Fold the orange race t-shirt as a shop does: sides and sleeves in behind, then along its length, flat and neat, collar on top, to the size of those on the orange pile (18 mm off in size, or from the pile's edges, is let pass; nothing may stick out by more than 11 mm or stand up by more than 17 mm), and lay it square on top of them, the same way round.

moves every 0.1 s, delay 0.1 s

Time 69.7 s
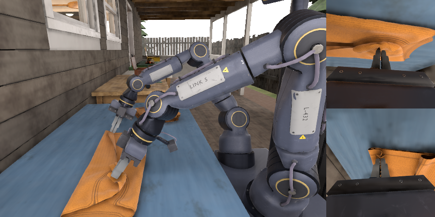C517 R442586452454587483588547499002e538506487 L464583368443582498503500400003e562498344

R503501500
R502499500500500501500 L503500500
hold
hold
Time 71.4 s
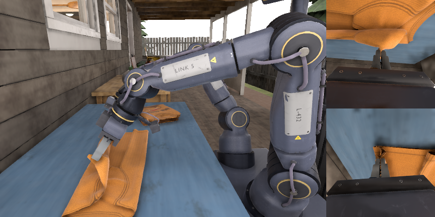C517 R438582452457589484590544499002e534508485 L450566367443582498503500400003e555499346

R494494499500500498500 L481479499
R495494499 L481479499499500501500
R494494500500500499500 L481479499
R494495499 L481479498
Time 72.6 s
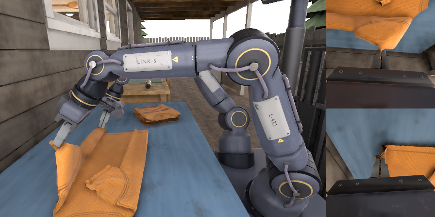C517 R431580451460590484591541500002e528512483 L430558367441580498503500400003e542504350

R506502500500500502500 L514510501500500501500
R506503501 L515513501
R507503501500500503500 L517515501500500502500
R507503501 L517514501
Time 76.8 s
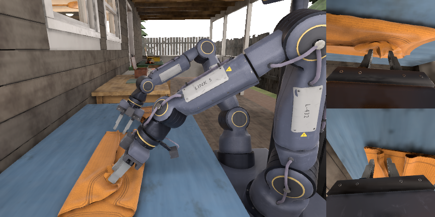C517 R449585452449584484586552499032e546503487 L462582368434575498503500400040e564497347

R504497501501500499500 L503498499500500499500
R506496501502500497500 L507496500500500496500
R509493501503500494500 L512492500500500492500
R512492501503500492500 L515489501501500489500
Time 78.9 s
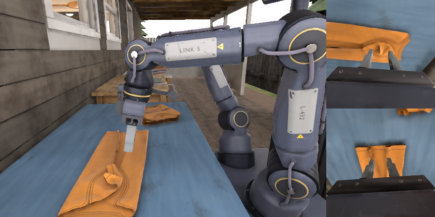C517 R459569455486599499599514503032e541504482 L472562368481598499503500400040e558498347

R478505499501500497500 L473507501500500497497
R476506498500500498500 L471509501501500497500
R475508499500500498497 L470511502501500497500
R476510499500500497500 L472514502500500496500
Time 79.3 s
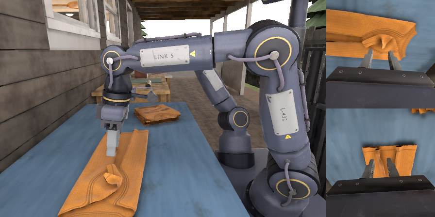C517 R449572454490599499599510503032e530510479 L460566369486599500503500400039e545502352

R478512499500500497500 L474515501500500496495
R481514499500500497500 L478517501500500496500
R485515499500500497500 L481519501500500496500
R487516499500500497500 L485521502500500496500
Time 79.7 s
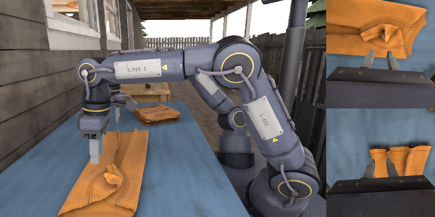C517 R441578454495600499600505503029e520517475 L450573370493600500503500400034e532509357

R490517500500500497500 L489521501500500496497
R494517500 L493520501500500497500
R496516500501500498500 L496519500500500497500
R499514499 L499517501
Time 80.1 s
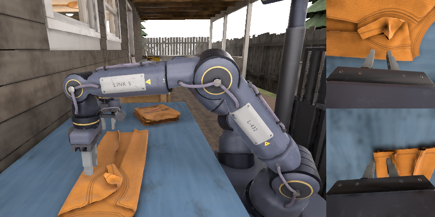C517 R437585454498600500600502503029e514522474 L447582371498600500503500400031e525514358

R500512499500500498500 L501514501500500498500
R503506500 L506507500
R506502500 L510502500
R509499500 L514499500
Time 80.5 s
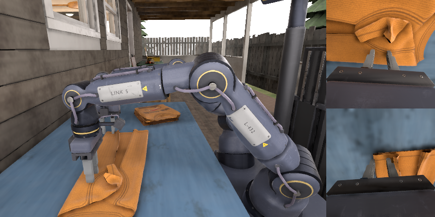C517 R438588454500600500600500503029e514523474 L448586371500600500503500400031e525514358

R509499501 L515500501
R509499501500500500497 L515499501
R509499500500500500496 L516499501
R510499500500500500509 L517499500
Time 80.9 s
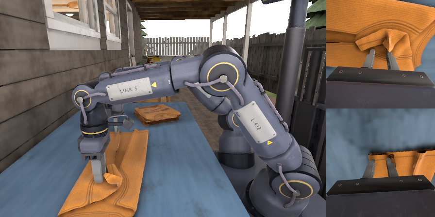C517 R441588454500600500600500503029e516520475 L454586371500600500503500400031e530511357

R511499500 L518500500
R511500501 L519499501501500500497
R510499501 L519499501501500500509
R510499500 L518499501
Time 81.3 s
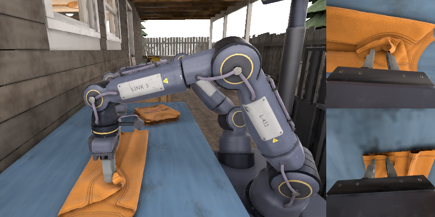C517 R446588454500600500600500503028e519518477 L462586371500600500503500400030e536507355

R511499500 L518500501
R511499500 L518500500
R510499501 L518500500
R509499501 L517499501
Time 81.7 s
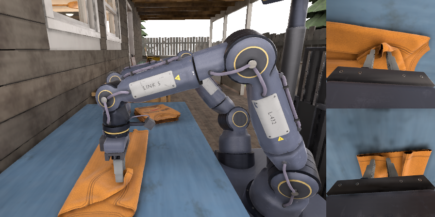C517 R449588454500600500600500503028e523515478 L468586371500600500503500400030e541504353

R509500501 L517499501
R509499500 L516500500
R509500500 L515500500
R508500500 L514499501
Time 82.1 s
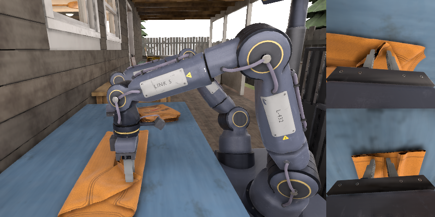C517 R453589454500600500600500503028e525513479 L475586371500600500503500400030e546502351

R508498501500501500500 L514498501
R507493501500504500500 L513496501500500501500
R506488500500508500503 L512491502500500502503
R506482500500511500500 L510484504499500503500
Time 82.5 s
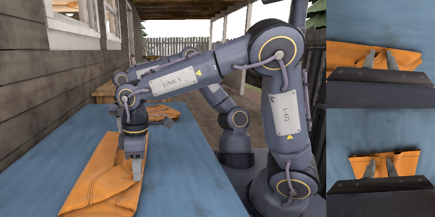C517 R455586455500600500600500498028e528511479 L480585371498600500503500400030e551500349

R508478500500513501505 L509478507499500504504
R511477501500514500500 L506472510500500504500
R513476501500515500500 L504467512500500504505
R513478501500513500500 L500466512500500504500
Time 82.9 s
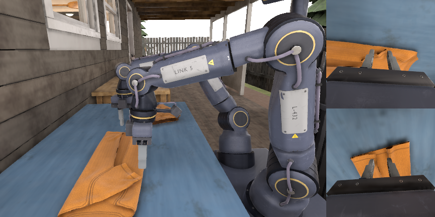C517 R459576455500600500597500476033e533508479 L482572376492600500503500400035e558498348

R512482501500510500500 L498471511
R508490500500506500500 L498483507500500501500
L500494503
L501499500
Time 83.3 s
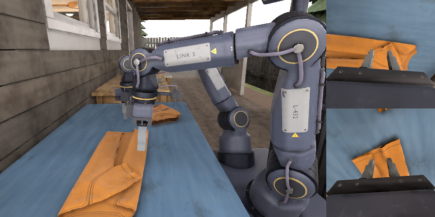C517 R462573455500600500595500469033e536506480 L482566378490600500503500400035e559498348

hold
B499500500
B492500500
R501499500 B481500500
B475500500
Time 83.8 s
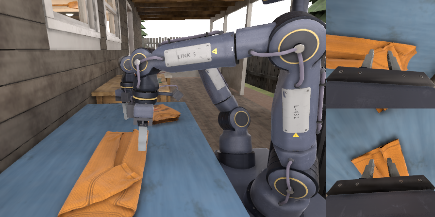C517 R466573455500600500595500469033e540506480 L486566378491600500503500400035e562498348

B481500500
hold
L497502500500500500500
L499500500
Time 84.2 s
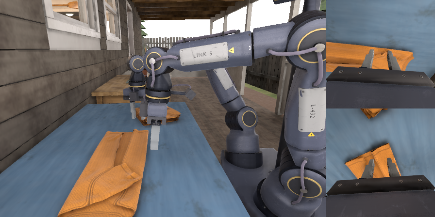C517 R469573455500600500595500469033e544506480 L489567378490600500503500400035e567498348

hold
hold
hold
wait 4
R501500500e499496500 L501500500e499496500
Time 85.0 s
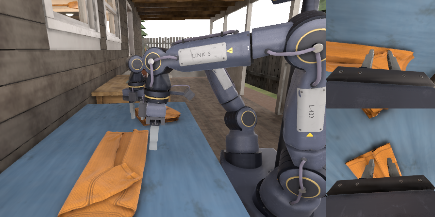C517 R470573455500600500595500469033e544506480 L490566378490600500503500400035e567497348

Re498494500 Le498493501
Re498492500 Le498491501
Re498493500 Le498492501
Re497491500 Le497490500
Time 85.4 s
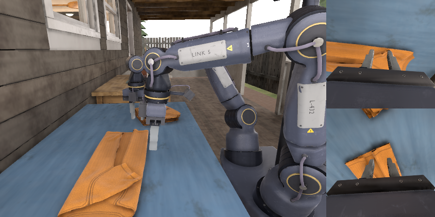C517 R470573455500600499595500469033e544503480 L490566378490600500503500400035e567494349

Re497490500 Le497489501
Re497488500 Le496487501
Re496487500 Le496486501
Re496486500 Le495484502
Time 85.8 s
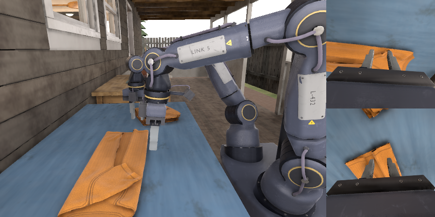C517 R470573455500600500595500469033e543498480 L490566378490600500503500400035e566489349

Re495485500 Le495483502
Re495484500 L501500500e494482502
R501500500e494484500 Le494482502
Re494483500 Le493481503
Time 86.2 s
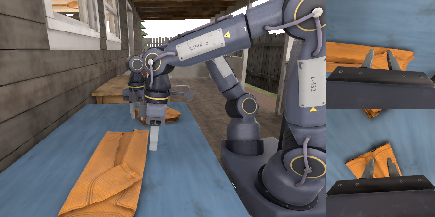C517 R470573455500600500595500469033e541491480 L490566378490600500503500400035e563482350

Re493483499 Le492481503
Re493483499 Le491481503
Re492484499 Le491481503
Re492484499 Le491481504
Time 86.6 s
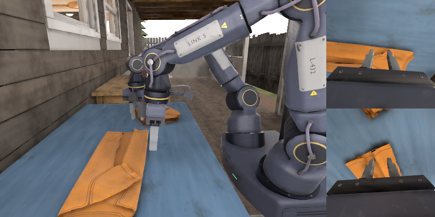C517 R470573455500600500595500469033e538484480 L490567378490600500503500400035e560474351

Re492484499 Le490481504
Re492485499 Le489482504
Re491485499 Le489482504
Re491485498 Le488482504
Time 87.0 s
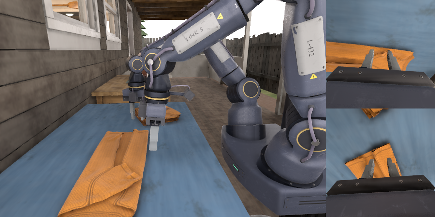C517 R470573455500600500595500469033e535478480 L490567378490600500503500400035e556466352

Re491485498 Le488483504
Re490486498 Le488483505
Re490486498 Le487483505
Re490486498 Le486483505
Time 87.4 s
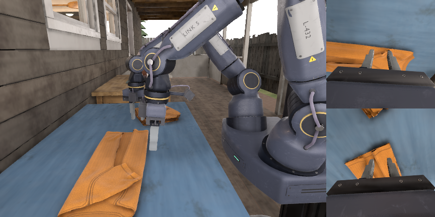C517 R470573455500600500595500469033e531471479 L490567378490600500503500400035e552459354

Re489486498 Le486484505
Re490487498 Le486485506
Re490488497 Le486486506
Re490488497 Le486486505
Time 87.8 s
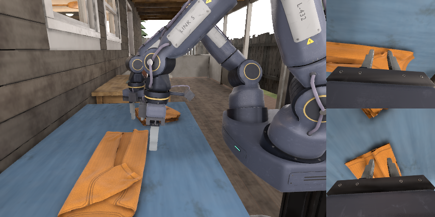C517 R470573455500600500595500469033e527466478 L490567378490600500503500400035e547453357

Re489488497 Le486487505
Re490489498 L501499500e486487505
Re490489498 Le486487506
Re489489498 Le485488506
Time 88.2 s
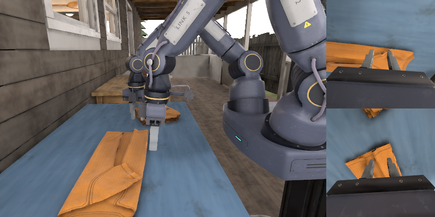C517 R470573455500600500595500469033e523461477 L490567378490600500503500400035e541447359

R501499500e489490497 Le485488506
Re491491497 L501499500e487490505
Re493493498 Le489493504
R501498500e494495498 Le491494503
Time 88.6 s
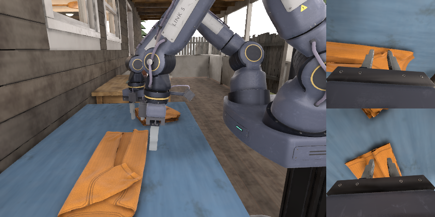C517 R470573455500600500595500469033e520457477 L490567378490600500503500400035e536443361

Re494495499 Le492495503
Re495496499 Le493495503
Re495497499 Le494496502
L501498500
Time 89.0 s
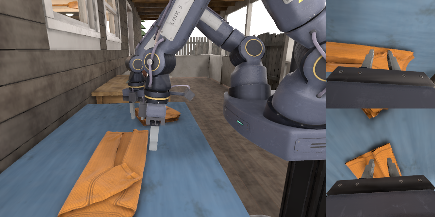C517 R470573455500600500595500469033e518455476 L490566378490600500503500400035e533441363

Re497499499 Le497498501
hold
hold
hold
